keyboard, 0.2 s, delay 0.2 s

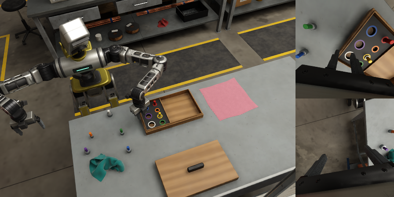R -710 1026 639, 0 100 0, 95 0 30, 110. L -122 1127 769, 1 100 0, 76 -1 65, 32. Base. Camera 1238, -6 78 62, 100 8 0

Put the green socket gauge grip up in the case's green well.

L> a38 s16 z6
